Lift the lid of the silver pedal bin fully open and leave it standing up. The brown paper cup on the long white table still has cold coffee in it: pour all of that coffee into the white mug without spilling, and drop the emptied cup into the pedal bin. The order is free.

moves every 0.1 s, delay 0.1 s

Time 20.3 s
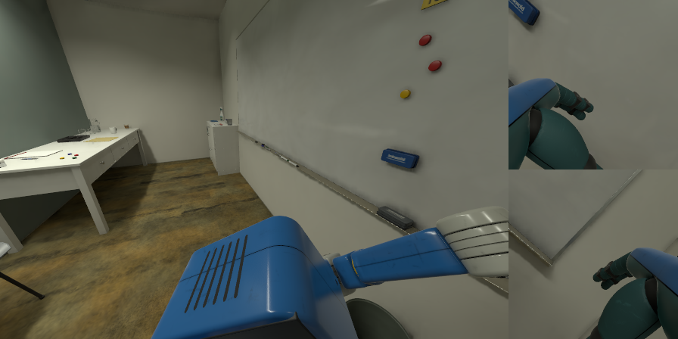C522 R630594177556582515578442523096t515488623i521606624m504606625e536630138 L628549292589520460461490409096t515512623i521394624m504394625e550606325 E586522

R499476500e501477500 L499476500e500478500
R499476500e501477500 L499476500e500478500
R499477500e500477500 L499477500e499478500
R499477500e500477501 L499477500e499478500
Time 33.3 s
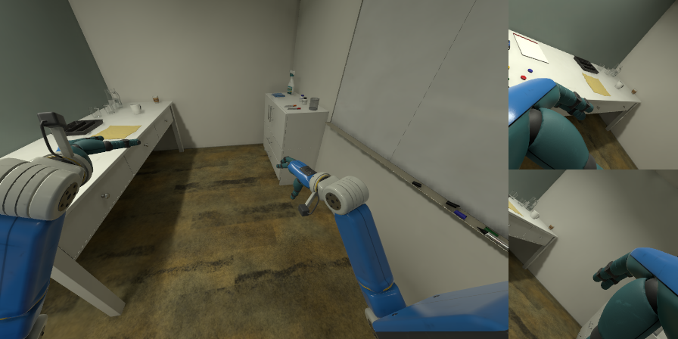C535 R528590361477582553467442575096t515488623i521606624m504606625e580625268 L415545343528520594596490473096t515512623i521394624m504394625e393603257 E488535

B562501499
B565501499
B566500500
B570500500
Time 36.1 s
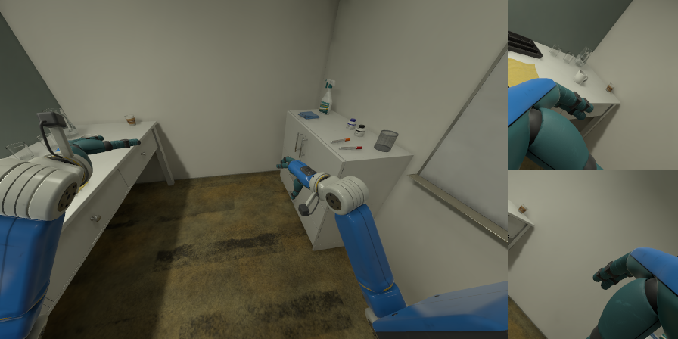C535 R528590360477582553467442575096t515488623i521606624m504606625e579625271 L415545343528520594596490473096t515512623i521394624m504394625e392602260 E488535

B543501500
B540501500
B535500500
B530500500
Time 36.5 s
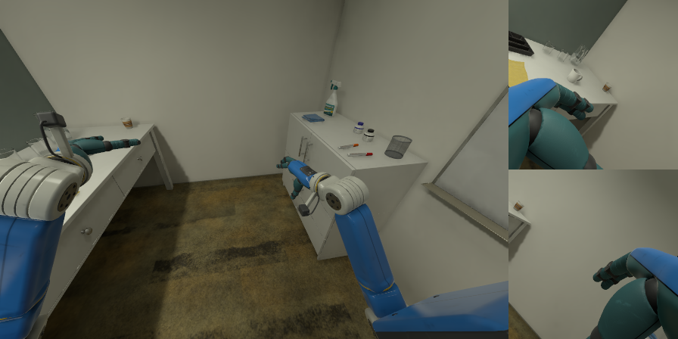C535 R528590360477582553467442575096t515488623i521606624m504606625e580625269 L415545343528520594596490473096t515512623i521394624m504394625e393602258 E488535

B526500500
B522500500
B518500500
B514500500
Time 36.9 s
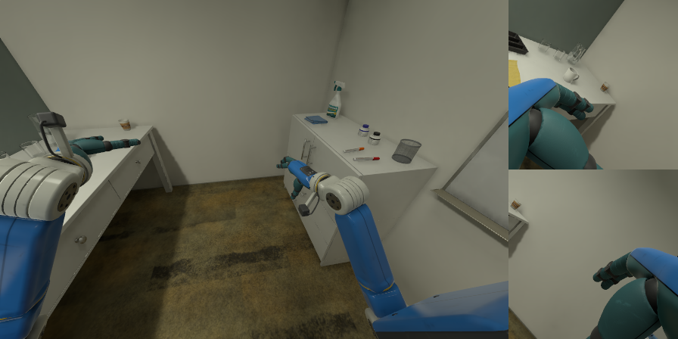C535 R528590360477582553467442575096t515488623i521606624m504606625e579625271 L415545343528520594596490473096t515512623i521394624m504394625e392602260 E488535

B510500500
hold
B503499501
B505497504
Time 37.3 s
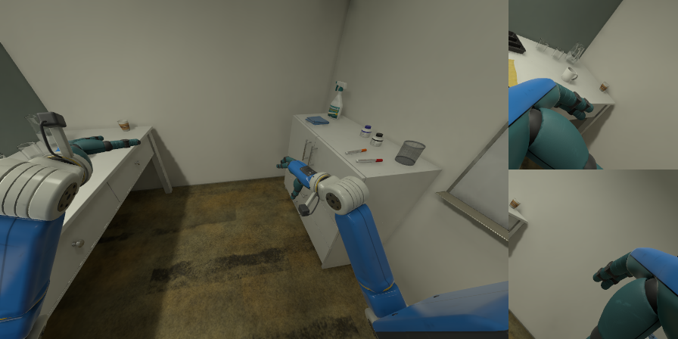C535 R528590361477582553467442575096t515488623i521606624m504606625e579625271 L415545343528520594596490473096t515512623i521394624m504394625e392602260 E488535

B510495508
B515493513
B521490517
B526487522
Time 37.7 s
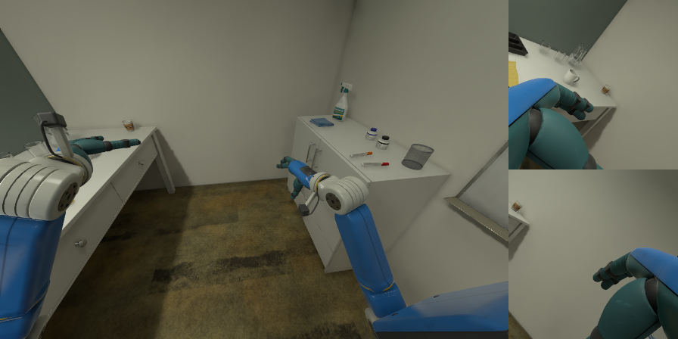C535 R528590361477582553467442575096t515488623i521606624m504606625e579626272 L415545343528520594596490473096t515512623i521394624m504394625e392603261 E488535

B530485526
B535483530
B540481533
B544480537
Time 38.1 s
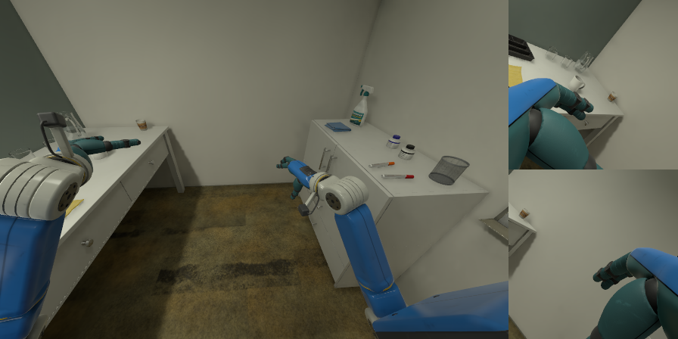C535 R528590361477582553467442575096t515488623i521606624m504606625e579626268 L415545343528520594596491473096t515512623i521394624m504394625e392603260 E488535

B549478541
B552476543
B557474546
B559473549
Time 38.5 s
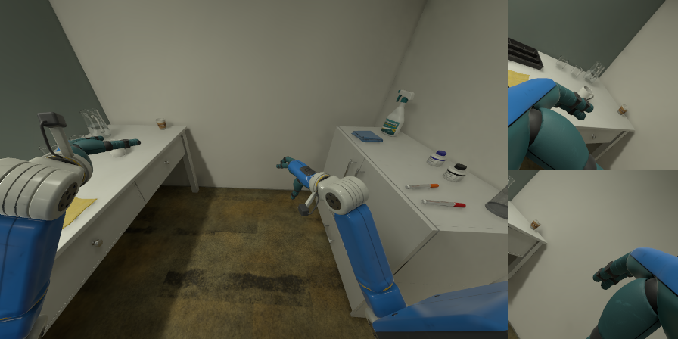C535 R528590361477582553467442575096t515488623i521606624m504606625e579625267 L415545343528520594596491473096t515512623i521394624m504394625e392603259 E488535

B561472551
B564471553
B567470555
B568470556
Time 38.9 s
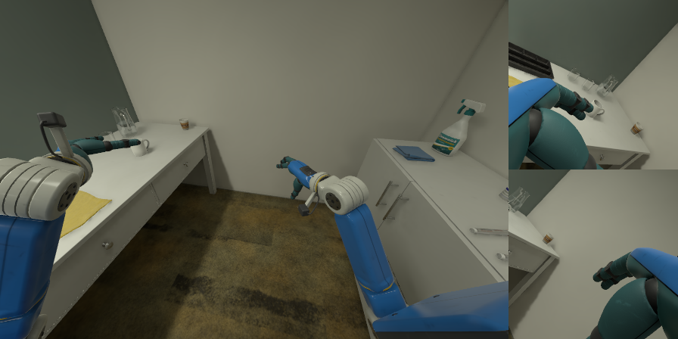C535 R528590361477582553467442575096t515488623i521606624m504606625e579626272 L415545343528520594596491473096t515512623i521394624m504394625e392603261 E488535

B568470557
B569470557
B570469558
B570469558
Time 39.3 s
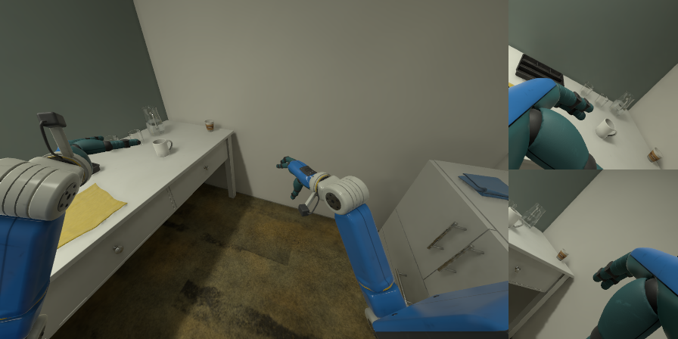C535 R528590361477582553467442575096t515488623i521606624m504606625e579626272 L415545343528520594596491473096t515512623i521394624m504394625e392603261 E488535

B568469556
B569469557
B567470556
B564472553
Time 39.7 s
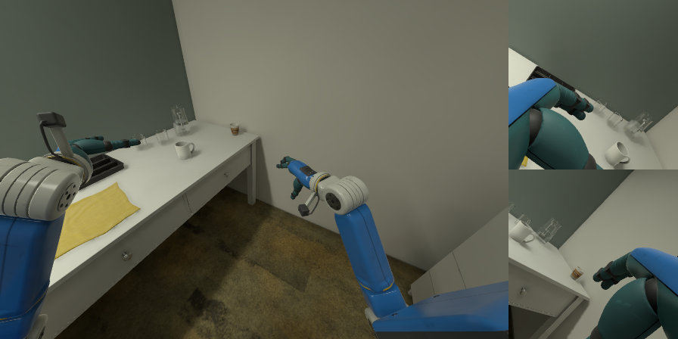C535 R528590361477582553467442575096t515488623i521606624m504606625e578625271 L415545343528520594596491473096t515512623i521394624m504394625e391602260 E488535

B563472552
B560473550
B558473548
B554475545
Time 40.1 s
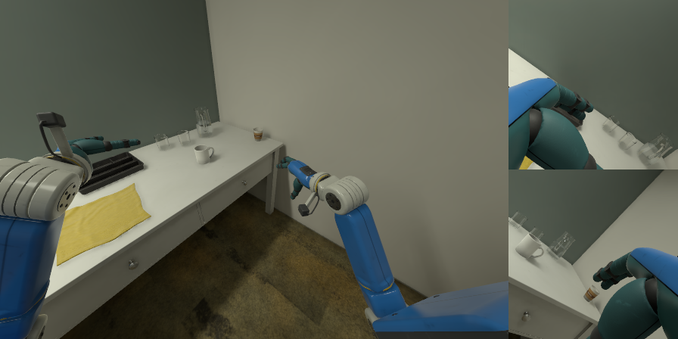C535 R528590360477582553467442575096t515488623i521606624m504606625e579625271 L415545343528520594596491473096t515512623i521394624m504394625e392602260 E488535

B550477542
B545479538
B542481535
B538482531
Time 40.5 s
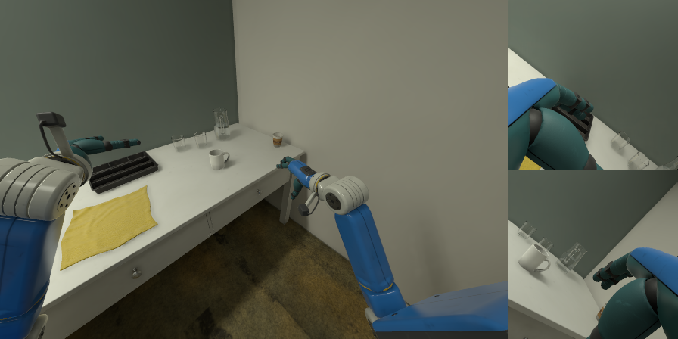C535 R528590361477582553467442575096t515488623i521606624m504606625e579625268 L415545343528520594596491473096t515512623i521394624m504394625e392602259 E488535

B532485527
B527487523
B523489520
B518491515
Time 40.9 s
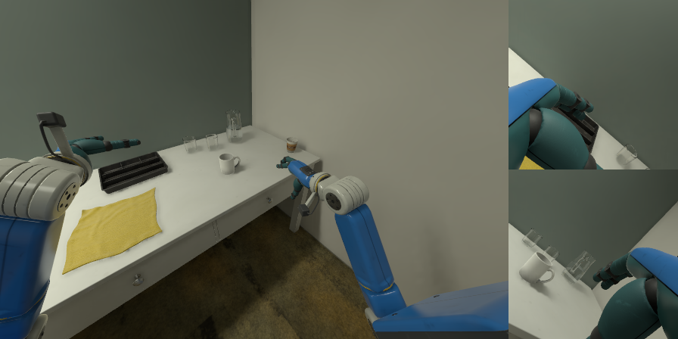C535 R528590360477582553467442575096t515488623i521606624m504606625e579625271 L415545343528520594596491473096t515512623i521394624m504394625e392602260 E488535

B513494511
B507496506
hold
hold
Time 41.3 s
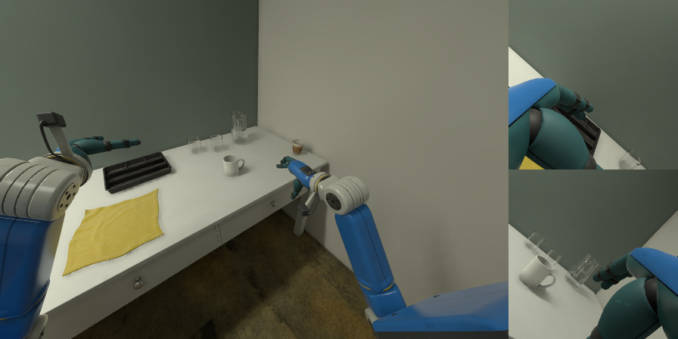C535 R528590360477582553467442575096t515488623i521606624m504606625e579625270 L415545343528520594596491473096t515512623i521394624m504394625e392602260 E488535

hold
hold
hold
hold
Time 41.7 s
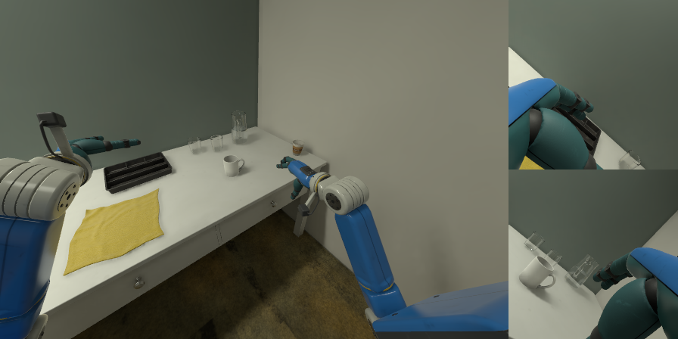C535 R528590361477582553467442575096t515488623i521606624m504606625e579625271 L415545343528520594596490473096t515512623i521394624m504394625e392602260 E488535

hold
hold
B504497503
B512490509
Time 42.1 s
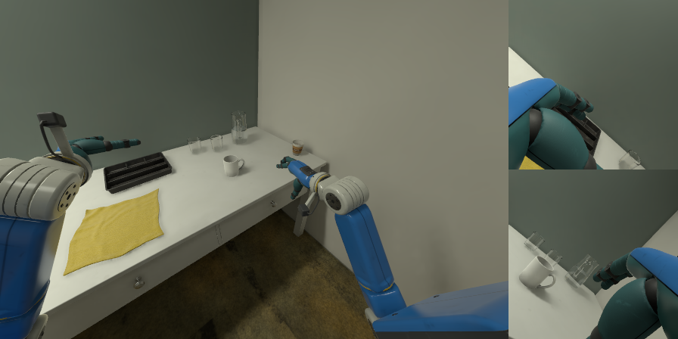C535 R528590361477582553467442575096t515488623i521606624m504606625e579626271 L415545343528519594596490473096t515512623i521394624m504394625e392603261 E488535

B522481516
B531473523
B539466529
B544462533
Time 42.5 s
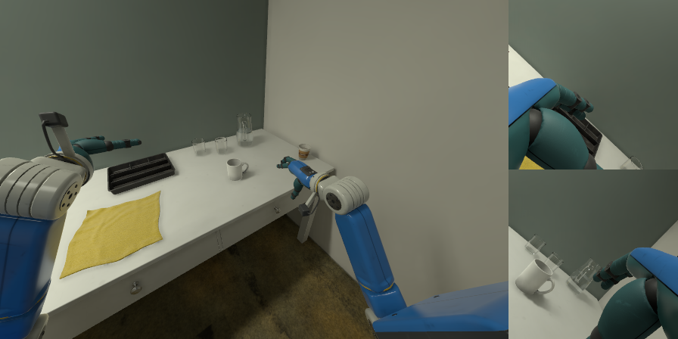C535 R529590361478582553467442575096t515488623i521606624m504606625e580626271 L416545343528520594596490473096t515512623i521394624m504394625e393602261 E488535

B549459536
B550459537
B549459536
B544462533
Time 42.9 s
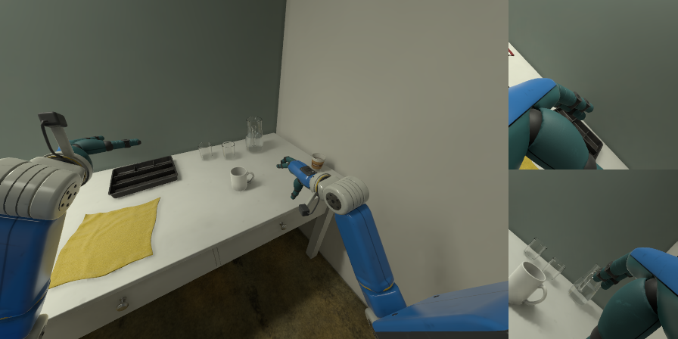C535 R528590361477582553467442575096t515488623i521606624m504606625e579625271 L415545343528520594596490473096t515512623i521394624m504394625e392602260 E488535

B539467529
B532473524
B523480517
B513488510
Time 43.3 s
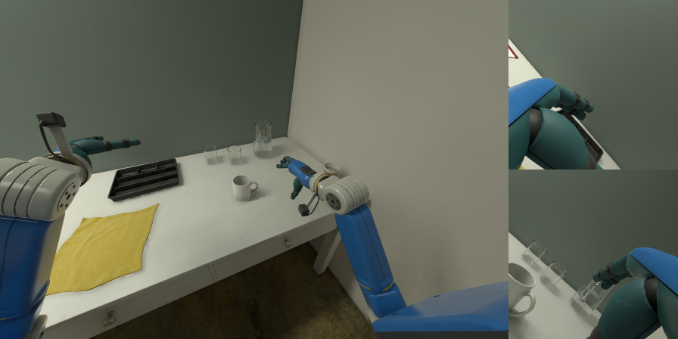C535 R528591360477582553467443575096t515488623i521606624m504606625e578625269 L415545343528520594596491473096t515512623i521394624m504394625e390602258 E488535

hold
hold
hold
hold
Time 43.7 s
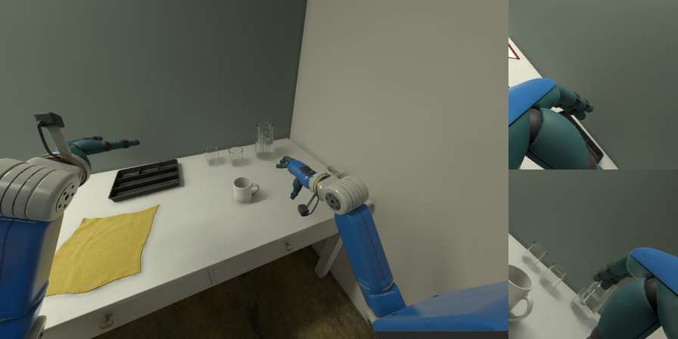C535 R528590361477582553467442575096t515488623i521606624m504606625e579626272 L415545343528519594596490473096t515512623i521394624m504394625e392603260 E488535

hold
hold
hold
hold
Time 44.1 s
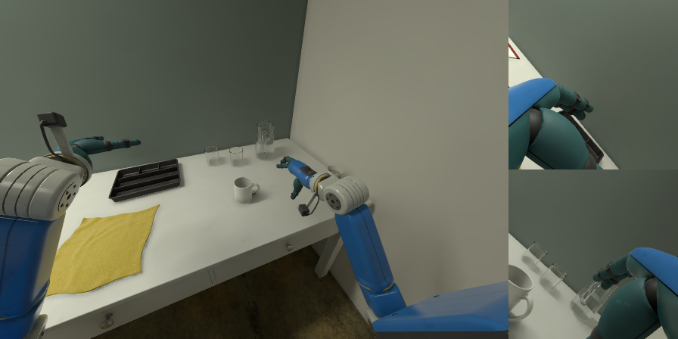C535 R528590361477582553467442575096t515488623i521606624m504606625e579625271 L415545343528520594596491473096t515512623i521394624m504394625e392602260 E488535

hold
hold
hold
R505499503500503503500t500502501i500497501m500497500
R511500507500506506500
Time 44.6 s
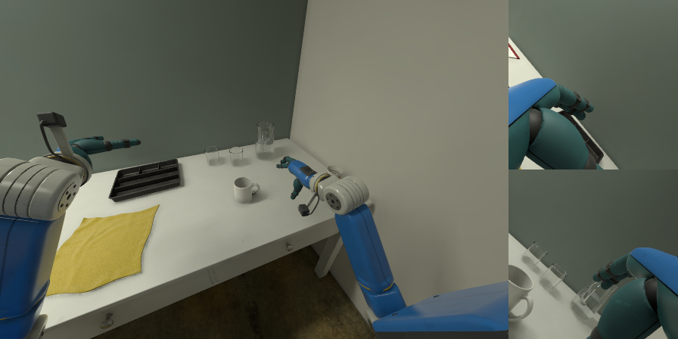C535 R529590361477581553469442575096t515488623i521605624m504606625e579626271 L415545343528520594596491473096t515512623i521394624m504394625e392602260 E488535

R518501512500509510500
R522501515501511513500
R525501517501513515500
R526502518500514515500
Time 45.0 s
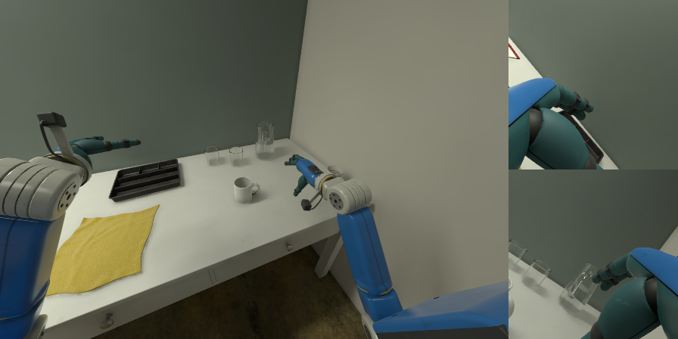C535 R538591368471576558493438578096t515490624i521603625m504604625e574628267 L415545343528520594596491473096t515512623i521394624m504394625e392602260 E488535

R528502517500515515500
R529503515500515515500
R530504513501515516500e491504493
R530505512501515516500e497503494
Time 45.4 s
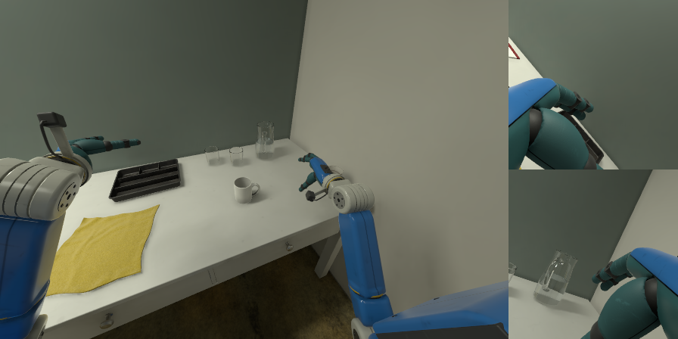C535 R549592374468570564521439577096t515490624i521603625m504604625e568631265 L415545343528520594596490473096t515512623i521394624m504394625e392602260 E488535

R531505512501515515500e503501495
R531505511500514515500e500501497
R532505511500514515500e502500498
R532506510500514516500e498500499
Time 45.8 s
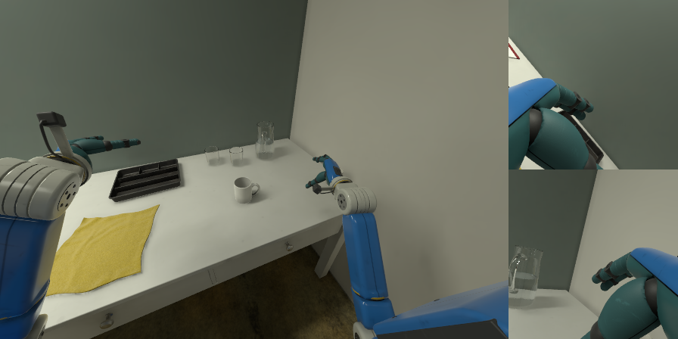C535 R559594378467564569544445571096t515490624i521603625m504604625e569631264 L415545343528520594596490473096t515512623i521394624m504394625e392602260 E488535

R533506510501515516500e501500500
R532507509501515516500e498500501
R532510508500514515500e500500500
R532513507500514515500e496500500
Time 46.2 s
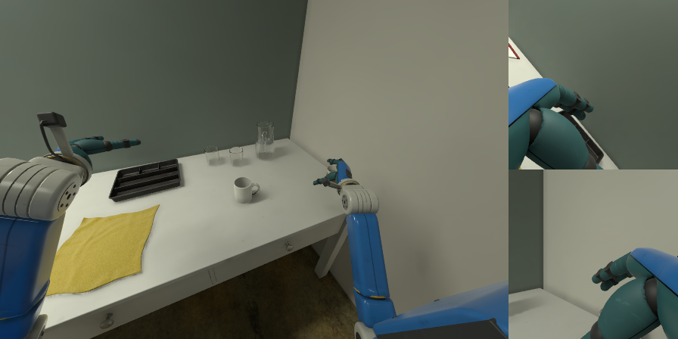C535 R572598383468556576567457560096t515490624i521603625m504604625e569631263 L415545343528520594596491473096t515512623i521394624m504394625e392602260 E488535

R533516506500514515500e499501499
R533517505500515515500e502500499
R532518504500515515500e503500500
R532518504501515515500e501499501
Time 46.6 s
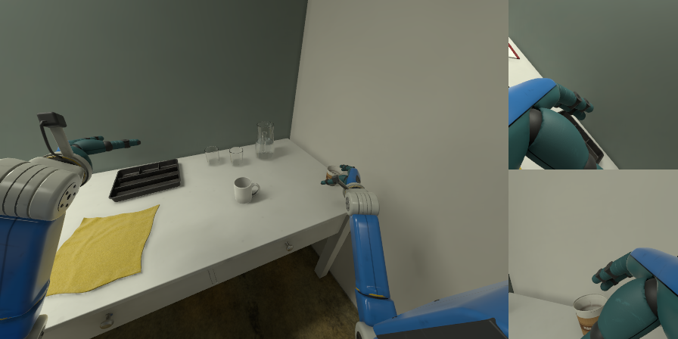C535 R587606385473549583587475543096t515490624i521603625m504604625e570631263 L415545343528520594596491473096t515512623i521394624m504394625e392602260 E488535

R531518503501514515500e499500503
R530517502500514515500e494500505
R527517501500513514500e495499506
R524514501500511512500e499498505
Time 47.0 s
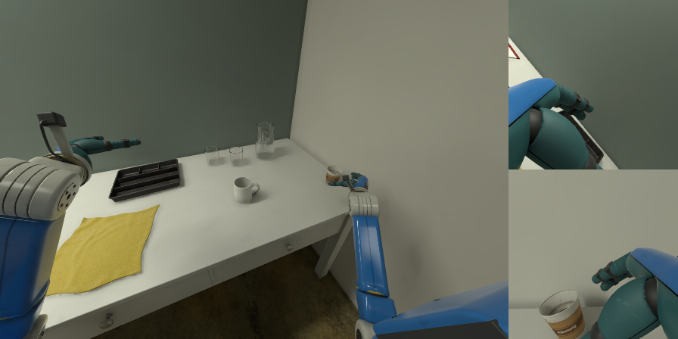C535 R598613387479544587596493526096t515490624i521603625m504604625e569631264 L415545343528520594596491473096t515512623i521394624m504394625e392602260 E488535

R517510500500508509500e501499504
R511505500500506506500e499499504
R504502499e498500503
Re498500501
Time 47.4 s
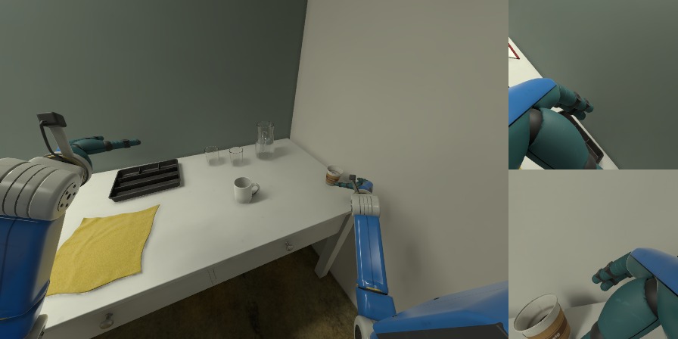C535 R602615387482542589598500520096t515490624i521603625m504604625e569630265 L415545343528520594596491473096t515512623i521394624m504394625e392602260 E488535

R500499499
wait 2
R500498499
hold
R501497498
hold
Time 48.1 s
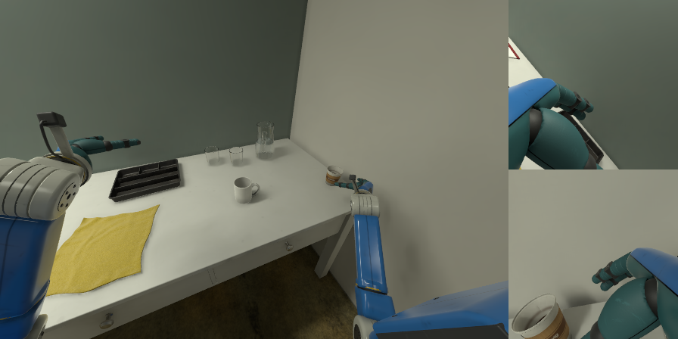C535 R602615387482542589598500520096t515490624i521603625m504604625e569630265 L415545343528520594596491473096t515512623i521394624m504394625e392602260 E488535

hold
hold
R500502507
R500506516
